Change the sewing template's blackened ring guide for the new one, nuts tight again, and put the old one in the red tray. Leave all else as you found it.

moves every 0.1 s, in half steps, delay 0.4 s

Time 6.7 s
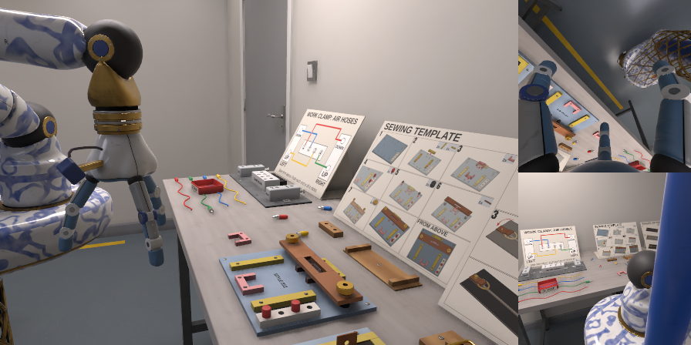C513 R452551375500600501432500573142t500418647i571541647m429541647e370481382

hold
B501497497
B502491491
B503482482
B505472473
B507464465
B507458458
B507453453
B508449449
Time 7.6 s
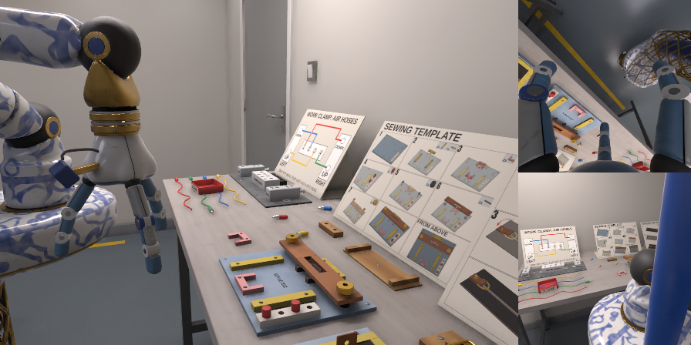C513 R453551370500600500434500575142t500418647i571541647m429541647e372481379

B509447448
B509448449
B508450451
B508454454
B507460460
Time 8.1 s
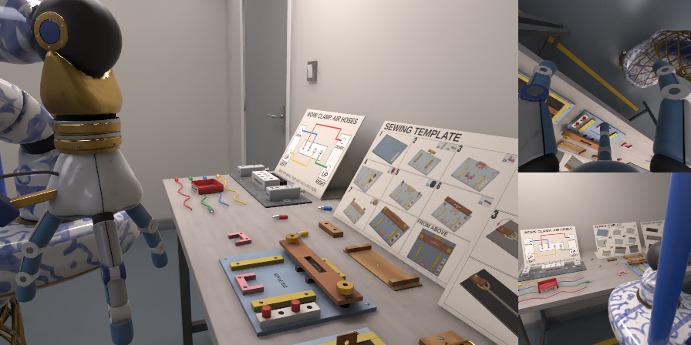C513 R458551336501600500449500586142t500418647i571541647m429541647e379481362

B506466467
B505475476
B503484484
hold
hold
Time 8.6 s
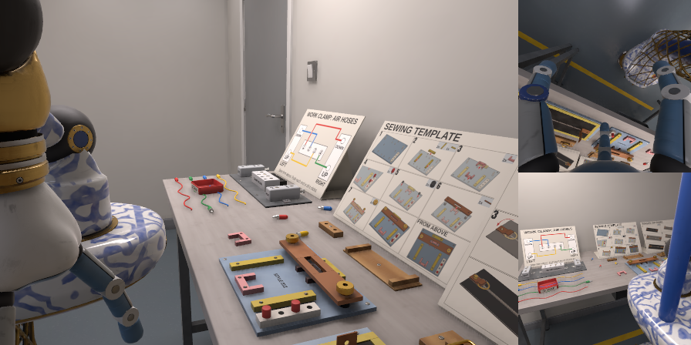C513 R457551305501600501464500593142t500418647i571541647m429541647e384481343

hold
hold
hold
hold
hold
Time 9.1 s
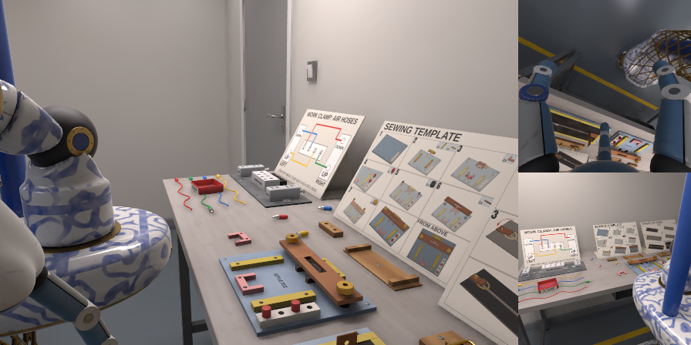C513 R456551298501600500468500595142t500418647i571541647m429541647e384481337

R502492501498502499500
R506472505496508495500
R513448510494514488500e491462528
R520422517492520481500e489442544
R528404529491526478500e490430560
R538392543491530476500e494422575
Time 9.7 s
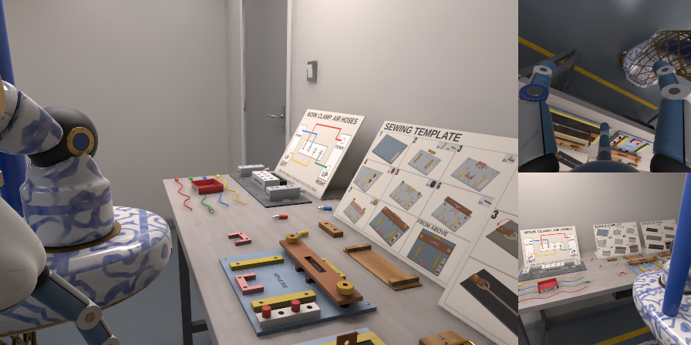C513 R456551298501600500468500595142t500418647i571541647m429541647e384481338

R548386559489534474500e502414591
R554378585491536476500e510410610
R559384614496536479500e521414626
R568414636501536486500e541422631
R576464645508536493500e565434624
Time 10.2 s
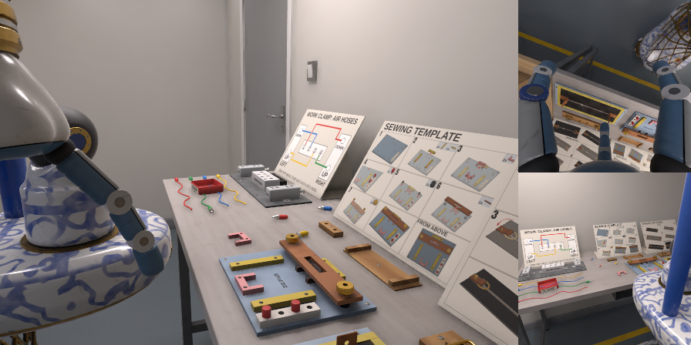C513 R463529304517598490490512599142t500418647i571541647m429541647e382465352

R577516643514534501500e587448608
R572560634520536510500e603462590
R560590620525536514500e608476569
R543604602526536515500e604488548
R525604586525534516500e594498531
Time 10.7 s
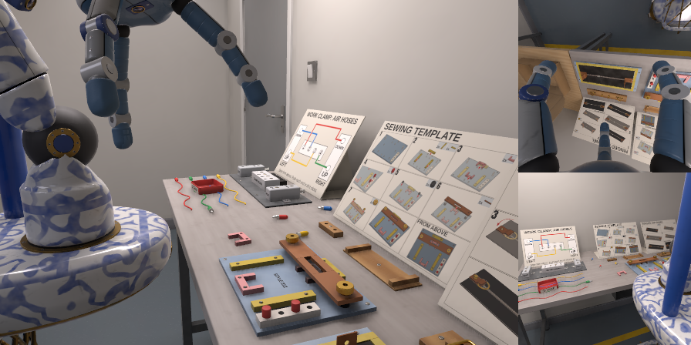C513 R480504334525594478526516595142t500418647i571541647m429541647e392442385

R513594570522530514500
R506574552519524512500
R501548536513516510500
R500522517506508505500
R498506506
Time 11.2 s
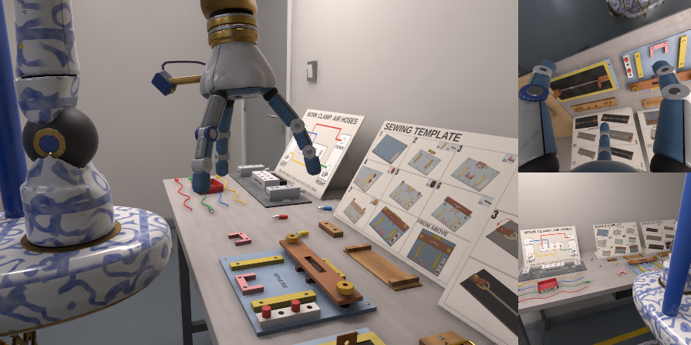C513 R494527365507599491556504583142t500418647i571541647m429541647e420437402

hold
R500500500
hold
hold
R506504502500516500500t500502500i498499500m502499500
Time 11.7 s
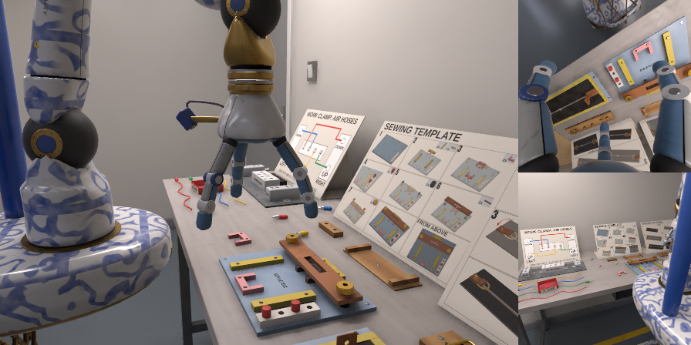C513 R495539374500600499567501574142t500418647i571541647m429541647e429438402

R514510505500536500500t500508500i493496500m507496500
R523516510500562500500t500512500i490494500m510494500
R529522512500586500500t500511500i491495500m510494500
R534526515498600499500t500508500i491495500m509495500
R536528515498606499500t500506500i491495500m509495500
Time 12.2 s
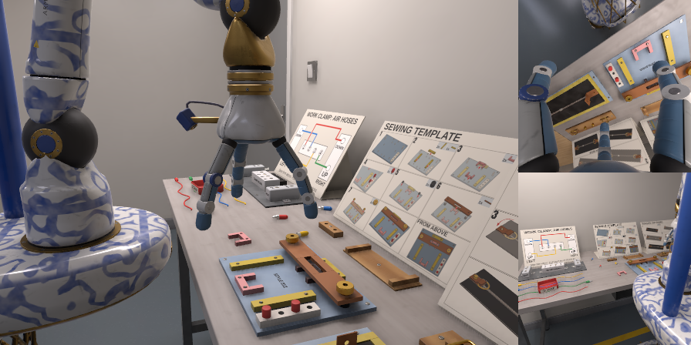C513 R495539374500600500570500571142t500419647i570541647m430541647e430438402

R536528515500608497500t500505500i491495500m509495500
R536528515500608497500t500505500i491495500m509495500e541514508
R535528516501608498500t500507500i491495500m509495500
R536528515501608498500t500508500i491494500m510494500
R536528515498608499500t500508500i490494500m510494500
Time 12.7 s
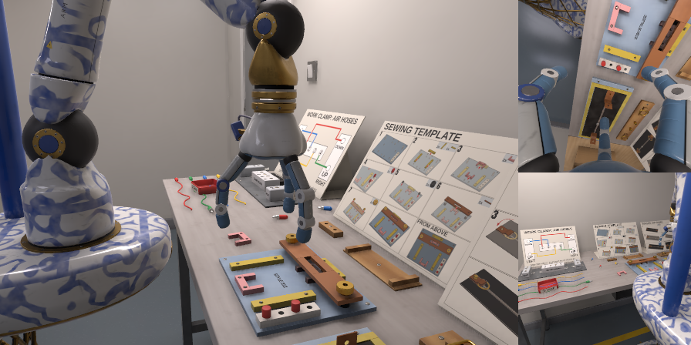C513 R503546377499600500600501499115t500434647i556532647m444532647e440440405

R536528515498608499500t500508500i490494500m510494500
R535528516498608499500t500508500i490494500m510494500
R536528515498610499500t500508500i489494500m511494500
R538528516500608497500t500509500i489494500m511494500
R536528515500608497500t500512500i495497500m505497500
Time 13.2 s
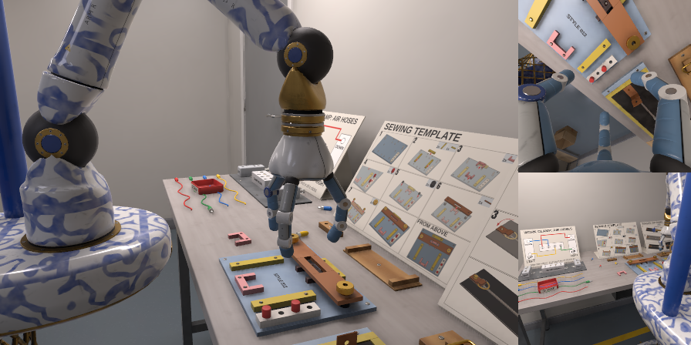C513 R512553381499600500559501419090t500443647i544525647m457525647e453445409

R535528516498608499500t500512500i495497500m505497500
R535528516498606499500t500513500
R534526515498600499500t500502499i494497498m506497498
R530524513501590498500t500506497i490494496m510494496
R523518510501566498500t500502499i499499499m501499499
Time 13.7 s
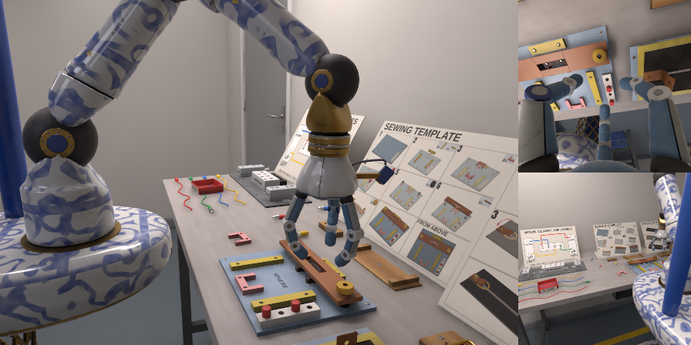C513 R523562385500600500452500412055t500458647i528516647m472516647e465454418

R514510505498542499500t500507499i496498499m504498499
R506504502498520499500t500510498i492496497m507496497
Rt500512497i488493495m512493495
Rt500497501i506504502m493504502
Rt500493503i511506504
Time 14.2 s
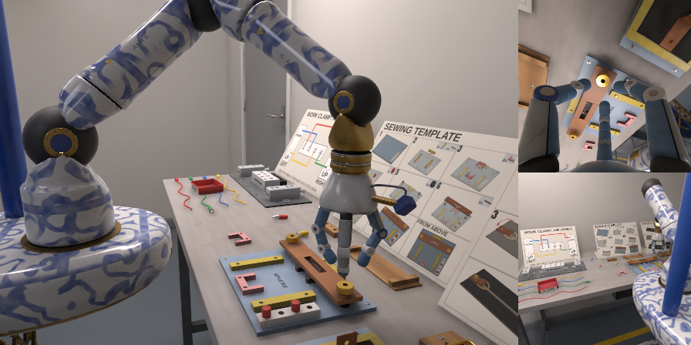C513 R532568389500600501402500479035t500470645i520511645m480511645e474465427

Rt500492503
hold
hold
hold
R498512499
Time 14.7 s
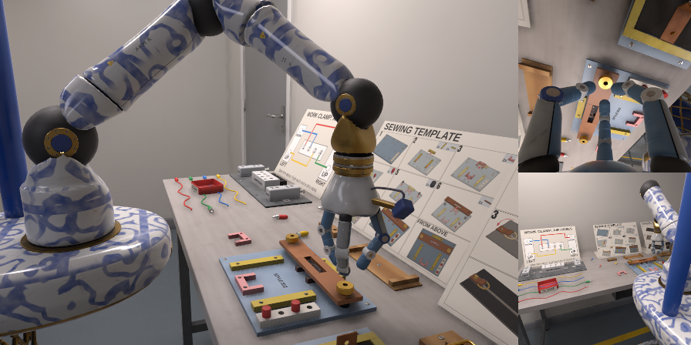C513 R533569389500600500401500488032t500474645i520512645m480512645e474466428

R497524498
R498530499
R498530499
R498526499
R500520500t500503500i498499500m502499500
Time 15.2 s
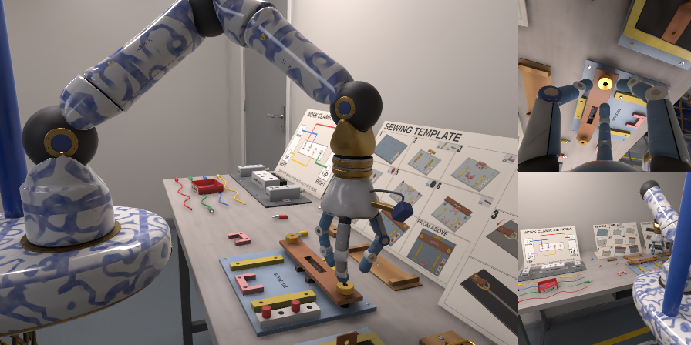C513 R533571389500600500401500488042t500471647i525514646m475515646e475466428

R499512502t500508500i493496500m506496500
R500504500500498500500t500504500i497499500m503498500
Rt500504498i494497498m506497498
R500500500500500500500t500502500i499499500m501500500
Rt500504501i497498501m503498501
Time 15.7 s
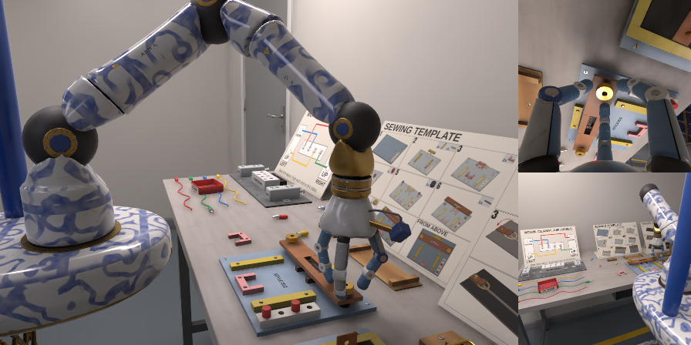C513 R532578389500600500401500488040t500473647i524514646m476514646e478469428

Rt500503501
Rt500503500i496498500m503498500
Rt500503499i497498499m503498499
Rt500508497i491495496m508496496
Rt500512494i487492492m512493493
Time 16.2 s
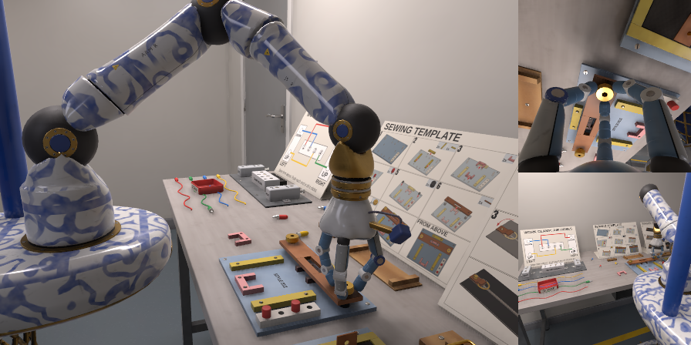C513 R532578389500600500401500487028t500479647i519511647m481511647e478469428

Rt500510496i489493494m510494495
Rt500509496m509495496
Rm508495496
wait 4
R498496499
hold
hold
R498498499500472500500
R498498499500440500500i490492494m509495495
R497496500500412500500i491492495m509496496
R499496502502394501500t500511495i490491494m511496495e495484474
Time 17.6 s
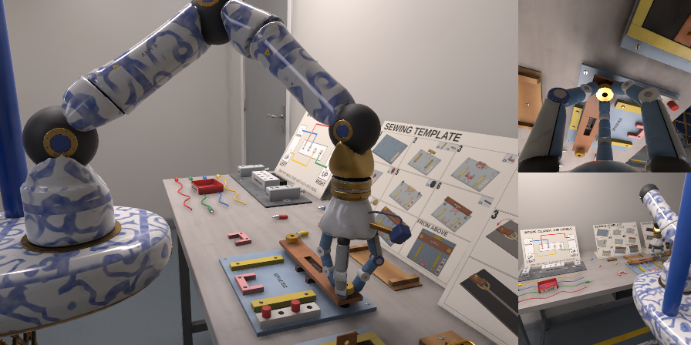C513 R532578389500600500401500487023t500481646i517510646m484509646e478469428

R497498500502388501500t500512494i488490493m512495494
R497498500500386500500t500513494i486489492m513493493
R497496500500384500500
R497496500502384501500m512493494
R497498500502386501500
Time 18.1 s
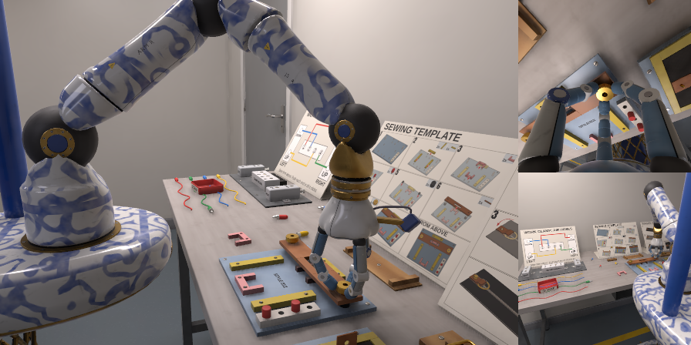C513 R532578389500600500434500425022t500481646i517510646m484509645e477466423

R497498500502384501500
R497498500502384501500
R497498500502386501500
R497498500502386501500
R497498500502384501500
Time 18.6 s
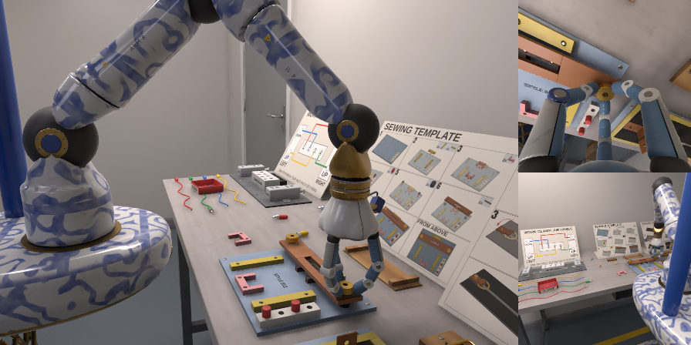C513 R532578389500600500536500407022t500482646i517510646m484509645e475462413

R497498500502386501500
R498498499502386501500i486487491m513492493
R498498499502384501500
R497498500502384501500
R497498500502384501500
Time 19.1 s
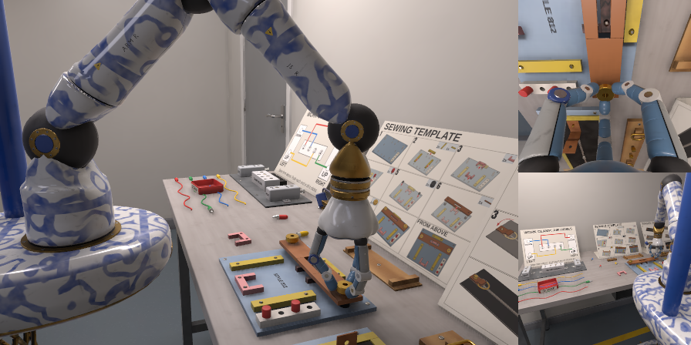C513 R532578389500600500599500489022t500482646i517511646m484510646e474460403

R498498499500386500500
R498498499500386500500
R497498500502386501500
R498498499502384501500
R498498499500384500500
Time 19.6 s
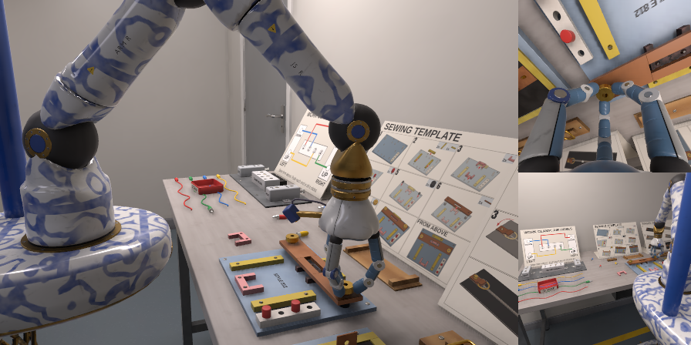C513 R532578389500600500555500583022t500482646i517511646m484509646e472460394

R498498499500386500500
R498498499502388501500
R498498499502404501500
R498498499500428500500t500509496i490491494m511495495
R498498499500458500500t500503499i497497499m504498499
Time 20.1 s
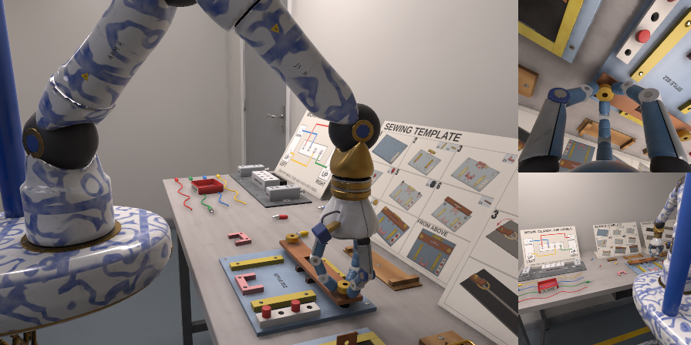C513 R532578389500600500452500588022t500482646i516510646m484509646e471461384

R498498499500488500500t500499500i501500500m499500500
R497498500500524500500t500499500i501501500m499501500
R497500500500558500500t500499499i502501499m499501499
R497500500500588500500t500499499m498501499
R500500500500606500500t500497500i503502500m497501500
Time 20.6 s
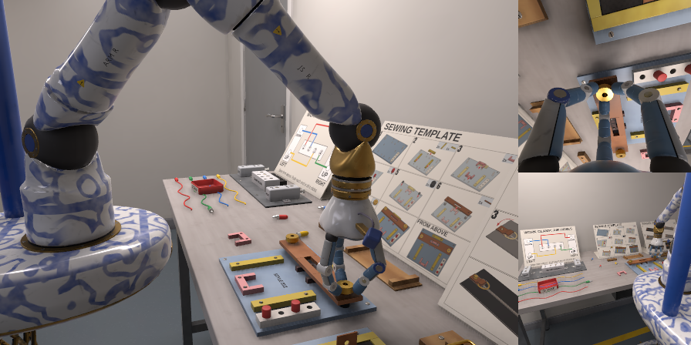C513 R532577389500600500408500540023t500481646i517511646m483509646e470464377

R500500500500614500500t500497500m497501500
R500498500499616502500t500497500m498501500
R500498500499616502500i502500500m499501500
R500500500500616500500
R500500500498614499500i501500501m500501501
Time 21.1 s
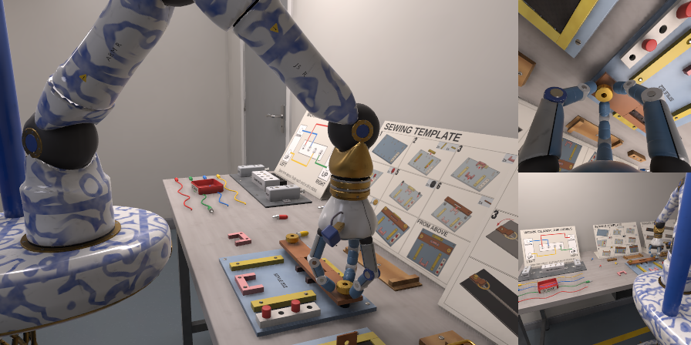C513 R532577389500600501456500590030t500477646i519512646m480511646e470462382

R500500500499614502500
R499500502499614502500
R500500500500614500500
R500498500498616499500
R500498500498616499500
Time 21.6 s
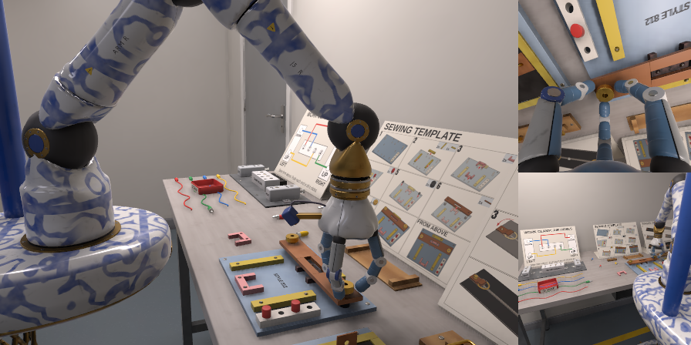C513 R532577389500600500560500580035t500475646i522513646m478513646e472460392

R500500500500614500500
R498500499500614500500
R500500500500616500500
R500500500499616502500
R500500500499614502500
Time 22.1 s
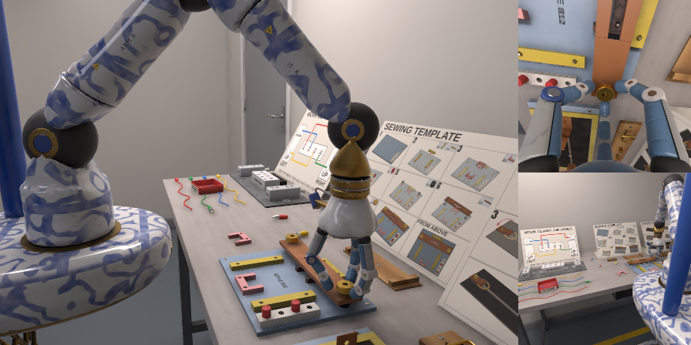C513 R532577389500600500599500484035t500475646i522513647m478513647e473460402

R500498500498614499500
R500498500498616499500
R499500502500616500500
R500500500499614502500
R498500499497614500500
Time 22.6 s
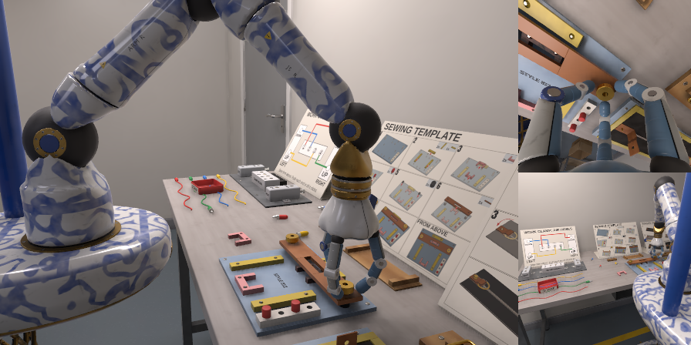C513 R532577389500600501531501405035t500475646i522513647m478513647e475462411

R500500500498616499500
R500500500498612499500t500502501i497498500m502498500
R500500500500596500500t500504501i495497500m504497500
R500500500500574500500t500505500i495497500m504497500
R500500500500540500500i498499500m502499500
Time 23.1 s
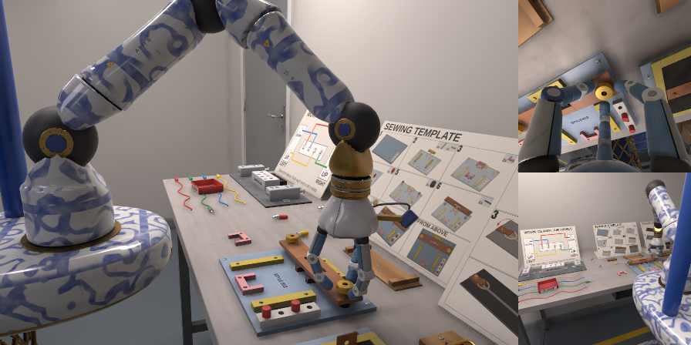C513 R532577389500600500430500429035t500475646i522513647m478513647e476465421

Rt500505498i495497498m505497498
Rt500509496i489493494m511494495
R498500499499500502500t500512495i485491492m514492493
hold
Rt500509496i490494495m509495495
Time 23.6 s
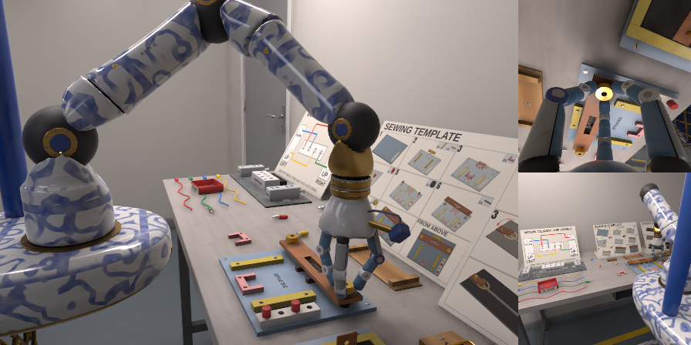C513 R532577389500600501401500488026t500479647i518511647m482510647e478469427

R498498499500494500500
R498498499500470500500t500510496m510495495e497496498
R498498499500442500500t500511495i488492493m511494494
R498498499500414500500t500512494i487491492m514494493
R498498499501394498500t500513494i486490492
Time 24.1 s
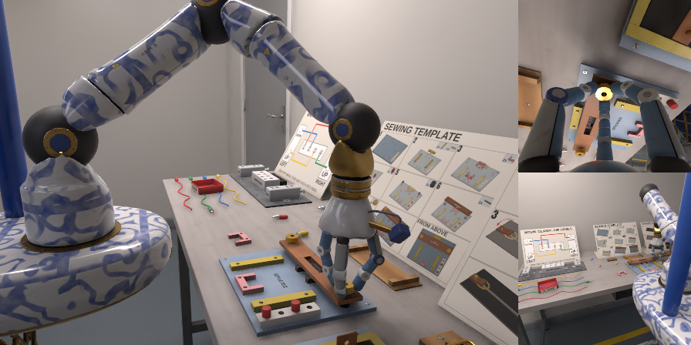C513 R532577389500600500401500488022t500480646i516509646m484509646e478469428

R500498500503386500500
R500498500502384501500i487490492
R500498500500386500500
R499498502500386500500
R499498502500384500500
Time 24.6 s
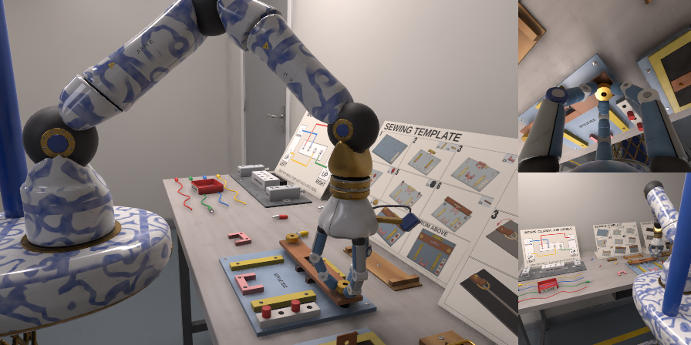C513 R532577389500600500434500425022t500480646i515510646m484508645e477466423

R500498500502384501500
R500498500502384501500
R499498502502386501500
R497498500502386501500
R497498500502386501500i486488492
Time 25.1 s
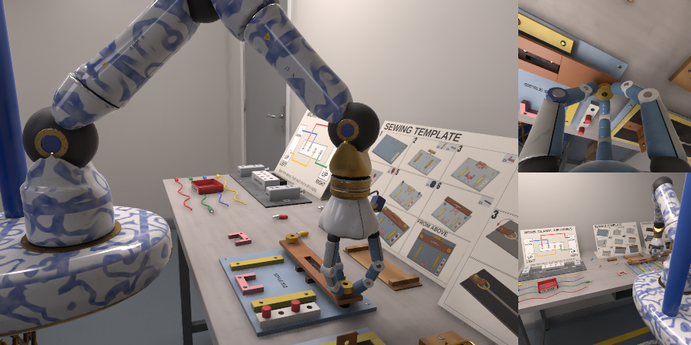C513 R532577389500600500536500407022t500481646i516510646m485509646e475462413

R499498502502384501500
R499498502500384500500
R497498500500386500500
R497498500502386501500
R497500500502384501500t500511495m515492492
